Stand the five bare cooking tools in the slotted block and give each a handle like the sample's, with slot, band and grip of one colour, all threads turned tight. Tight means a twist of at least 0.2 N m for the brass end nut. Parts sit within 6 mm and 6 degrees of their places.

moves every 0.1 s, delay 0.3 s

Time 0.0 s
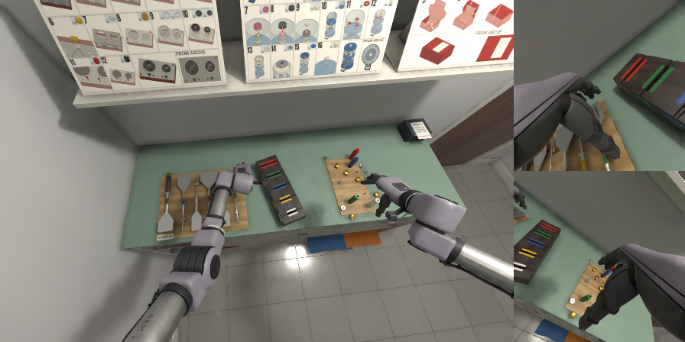C564 R600664308500600500487500599096t515488623i526605624m505606625r484606622l460602603e646586219 L488718347500600500513500401096t515512623i526395624m505394625r484394622l460398603e466635252

hold
L499500500
L495501501501498500500
L488503502504496500500
L480504504506494500500
L472505505509492500500
L464505506512490499500
L459505504514489498500
L454504503516489498500
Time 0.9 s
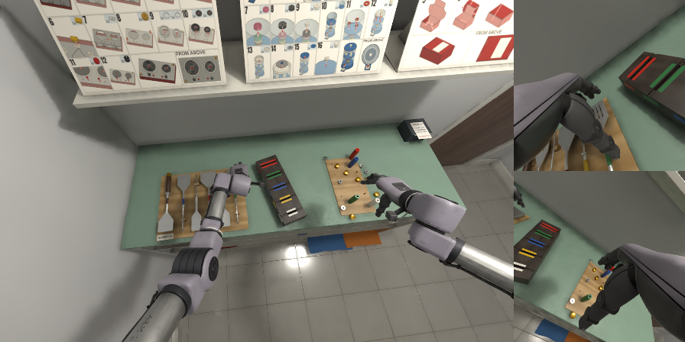C564 R600664308500600500487500599096t515488623i526605624m505606625r484606622l460602603e646586219 L484719347500600505518505402096t515512623i526395624m505394625r484394622l460398603e464636250

L451501502518490497500
L449499499519492496500
L450495496520495495500
L453491493521498493500
L457486490521503492500
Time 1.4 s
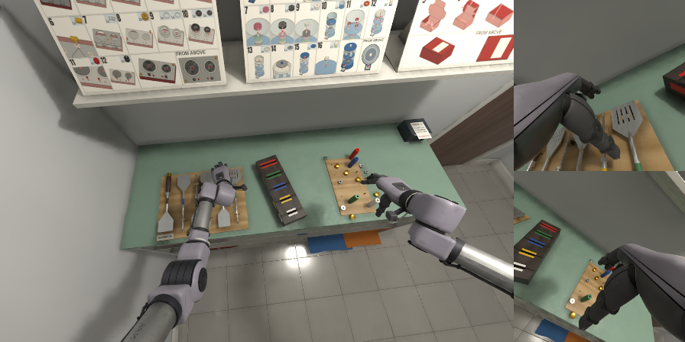C564 R600664308500600500487500599096t515488623i526605624m505606625r484606622l460602603e646585219 L461720351500595531536529411096t515512623i526395624m505394625r484394622l460398603e456643242

L465481488519508492500
L472478487516513493500e476507475
L478476484512517493500e476505475
L484477480506521493500
L488482476500522493500
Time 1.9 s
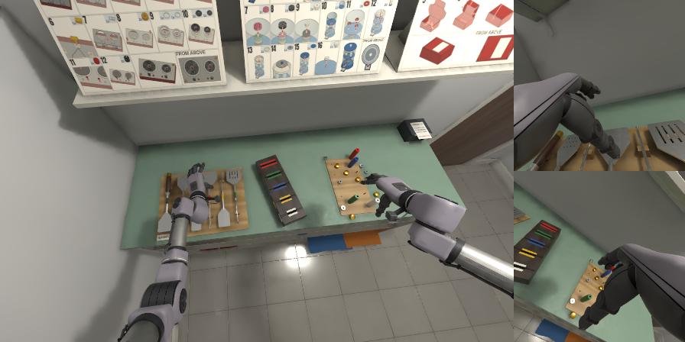C564 R600664308500600500487500599096t515488623i526605624m505606625r484606622l460602603e646585219 L439714348511578562541553426096t515512623i526395624m505394625r484394622l460398603e443649229

Re500503499 L488489471494521494500
L487494467488519496500
L485498463482516498500
L482501463479512499500
L478503464478508501500
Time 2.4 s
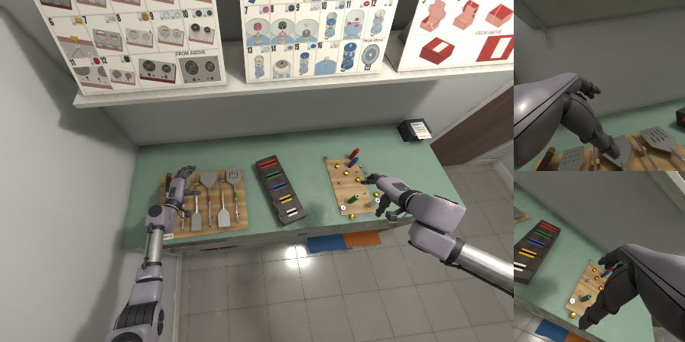C564 R600664308500600500487500599096t515488623i526605624m505606625r484606622l460602603e646585219 L431704336542570558519555419096t515512623i526395624m505394625r484394622l460398603e430650217

L476503465478505503500
L476502468479501504500
L476501471480499504500
L477499475482497505500
L480498481486497505500
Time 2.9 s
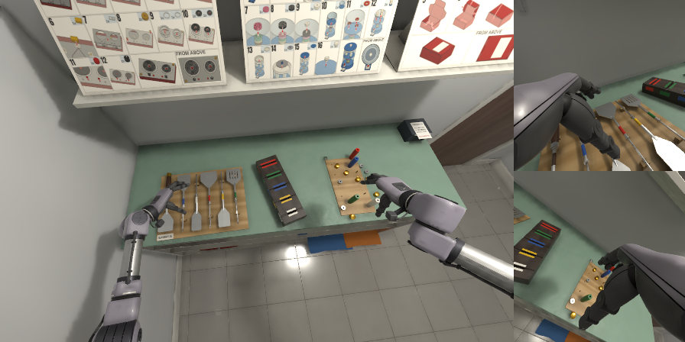C564 R600664308500600500487500599096t515488623i526605624m505606625r484606622l460602603e646586219 L422705315551584520502522403096t515512623i526395624m505394625r484394622l460398603e420648207

L484498485489497504500
L489499490492497503500
L494499494
L498500498
hold
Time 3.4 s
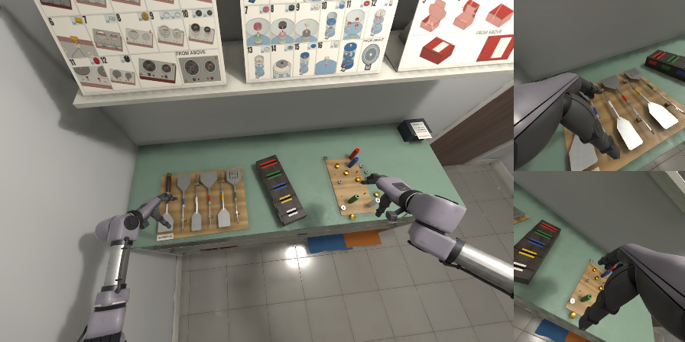C564 R600664308500600500487500599096t515488623i526605624m505606625r484606622l460602603e646586219 L411704301545589496506493400096t515512623i526395624m505394625r484394622l460398603e414646203

L500500500500500500500
hold
L500500500
Lr500502500
Lr502520501l502508504
Lr504552487l508536505
Lr505563457l512560485
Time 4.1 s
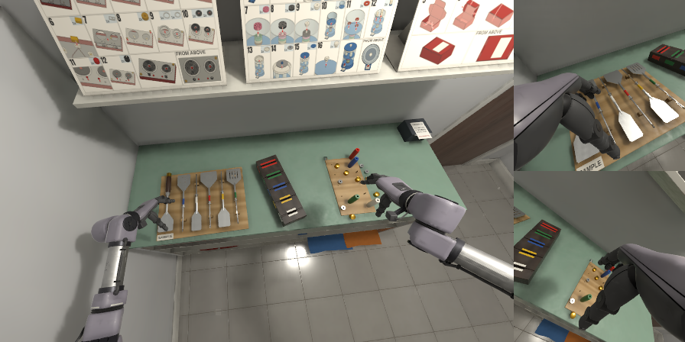C564 R600664308500600500487500599096t515488623i526605624m505606625r484606622l460602603e646586219 L409704299543590494508489401096t515512623i526395624m505394625r484394622l460398603e414646202

Lr503544447l511555458
Lr501516459l505529454
Lr500501482l501506472
Lr500500494l500499490
R500501499 Ll500499496
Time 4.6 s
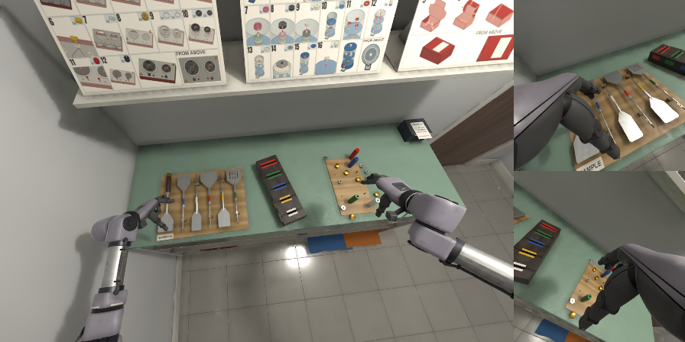C564 R600664308500600500487500599096t515488623i526605624m505606625r484606622l460602603e646586219 L409704299543590494508489401096t515512623i526395624m505394625r489460577l473463579e414646202

R499504495e497514490 Ll500499497
R497509488499500500500e495521484
R493517477497499500500e492527476
R491525468496498500500e487534467
R489531460496499500500
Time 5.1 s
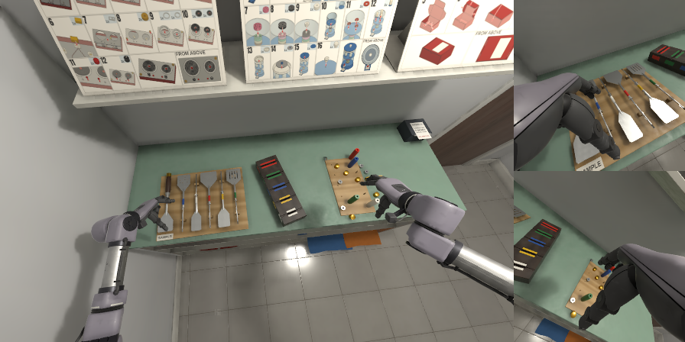C564 R600665306500600500487500599096t515488623i526605624m505606625r484606622l460602603e645588217 L409704300543590494507489401096t515512623i526395624m505394625r489460566l473462560e414646202

R488532457495499500500
R487530456495499500500
R486529455494499499500
R484527452494499499500
R482524453494499500500
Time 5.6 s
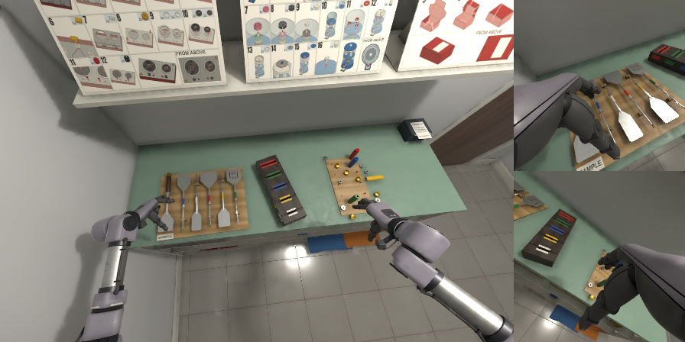C564 R595679287500600492485507599096t515488623i526605624m505606625r484606622l460602603e637606199 L409704299543590494508489401096t515512623i526395624m505394625r489460566l473462560e414646202

R484521455494499500500
R485519460495500499500
R489514469496500499500
R492508481497500500500
R498503493
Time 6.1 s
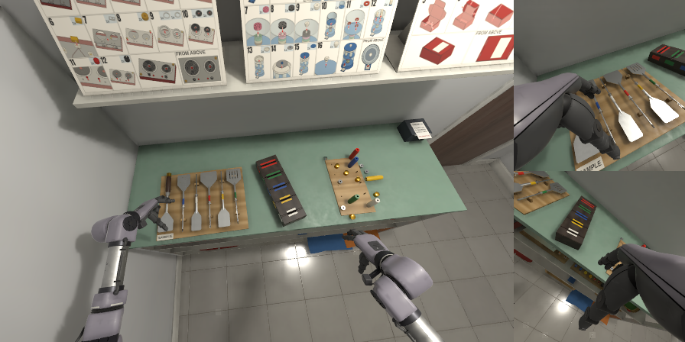C564 R587692263502598483484517597096t515488623i526605624m505606625r484606622l460602603e618620174 L409704299543590494508489401096t515512623i526395624m505394625r489460566l473462560e414646202

R499501498
hold
R500500500
hold
B505497495
B513492488
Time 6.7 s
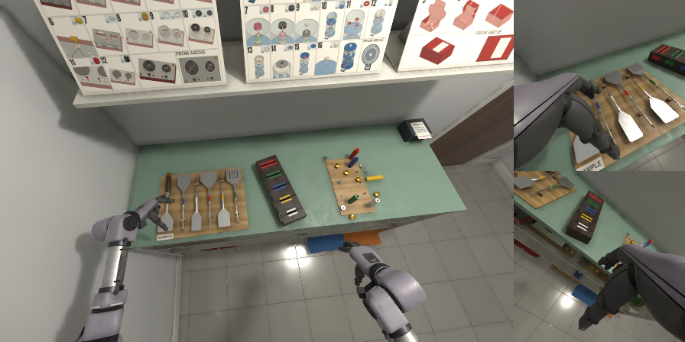C564 R584695255502598479484521597096t515488623i526605624m505606625r484606622l460602603e608623166 L409704299543590494508489401096t515512623i526395624m505394625r489460566l473462560e414646202

B523486478
B532481470
B539476462
B545472456
B550468451
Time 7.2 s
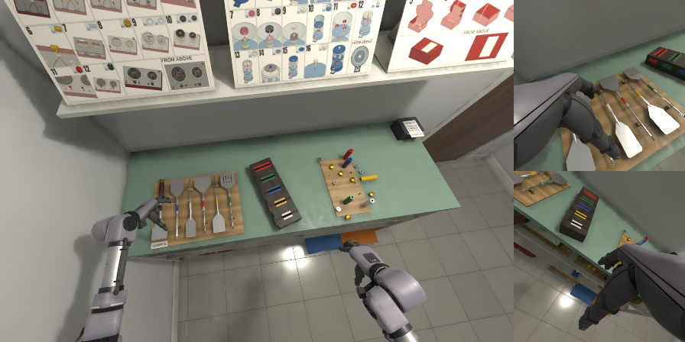C564 R585693253501598479488521597096t515488623i526605624m505606625r484606622l460602603e604620162 L411702304543590492504489401096t515512623i526395624m505394625r489460566l473462560e411643204

B555465447
B558463443
B558463443
B556463444
B554465446
